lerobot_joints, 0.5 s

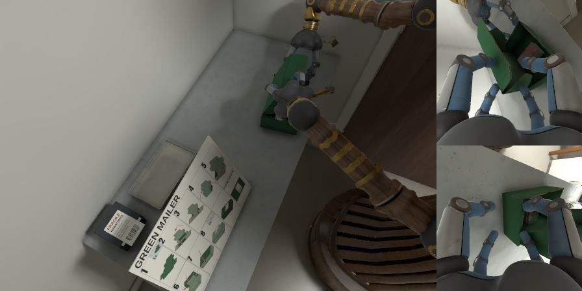R joints 10 37 2 38 32 -97 -79, 696 -203 70, -22 60 -77, 48 75 45, 89, tips 0 -54 179, 53 0 179, -2 55 179, -54 0 179. L joints -62 -5 53 106 42 -65 17, 639 22 198, 46 -65 -61, -89 -33 -32, 76, tips 0 48 179, 50 -2 179, 0 -48 179, -48 0 179. Torso joints 609. Base. Camera 387 660 972, 36 -36 -86, -79 -61 -7
{"right_j1.pos": 10.3, "right_j2.pos": 37.0, "right_j3.pos": 2.1, "right_j4.pos": 38.2, "right_j5.pos": 32.0, "right_j6.pos": -97.4, "right_j7.pos": -79.2, "right_grip.pos": 46, "right_thumb_x.pos": 0.0, "right_thumb_y.pos": -53.7, "right_thumb_z.pos": 178.7, "right_index_x.pos": 53.5, "right_index_y.pos": -0.3, "right_index_z.pos": 178.8, "right_middle_x.pos": -2.1, "right_middle_y.pos": 55.0, "right_middle_z.pos": 178.8, "right_ring_x.pos": -53.8, "right_ring_y.pos": 0.1, "right_ring_z.pos": 178.9, "left_j1.pos": -62.1, "left_j2.pos": -5.4, "left_j3.pos": 53.3, "left_j4.pos": 106.1, "left_j5.pos": 42.2, "left_j6.pos": -65.4, "left_j7.pos": 17.4, "left_grip.pos": 39, "left_thumb_x.pos": 0.0, "left_thumb_y.pos": 48.0, "left_thumb_z.pos": 179.0, "left_index_x.pos": 49.7, "left_index_y.pos": -1.8, "left_index_z.pos": 179.3, "left_middle_x.pos": 0.0, "left_middle_y.pos": -47.6, "left_middle_z.pos": 178.9, "left_ring_x.pos": -48.4, "left_ring_y.pos": -0.3, "left_ring_z.pos": 178.8, "t1.pos": 608.9, "forward.pos": 0.0, "left.pos": 0.0, "turn_left.pos": 0.0}

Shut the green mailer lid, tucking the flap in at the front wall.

{"right_j1.pos": 9.9, "right_j2.pos": 36.1, "right_j3.pos": 1.7, "right_j4.pos": 39.2, "right_j5.pos": 31.1, "right_j6.pos": -96.2, "right_j7.pos": -78.6, "right_grip.pos": 44, "right_thumb_x.pos": 0.0, "right_thumb_y.pos": -53.9, "right_thumb_z.pos": 178.8, "right_index_x.pos": 44.2, "right_index_y.pos": -7.9, "right_index_z.pos": 177.7, "right_middle_x.pos": -7.6, "right_middle_y.pos": 51.0, "right_middle_z.pos": 178.8, "right_ring_x.pos": -53.1, "right_ring_y.pos": 0.3, "right_ring_z.pos": 179.0, "left_j1.pos": -62.0, "left_j2.pos": -5.3, "left_j3.pos": 53.2, "left_j4.pos": 105.9, "left_j5.pos": 42.5, "left_j6.pos": -65.5, "left_j7.pos": 16.7, "left_grip.pos": 39, "left_thumb_x.pos": 0.0, "left_thumb_y.pos": 47.9, "left_thumb_z.pos": 178.5, "left_index_x.pos": 46.1, "left_index_y.pos": 1.5, "left_index_z.pos": 178.2, "left_middle_x.pos": -0.1, "left_middle_y.pos": -47.5, "left_middle_z.pos": 178.7, "left_ring_x.pos": -47.6, "left_ring_y.pos": -0.1, "left_ring_z.pos": 178.7, "t1.pos": 608.0, "forward.pos": 0.0, "left.pos": 0.0, "turn_left.pos": 0.0}
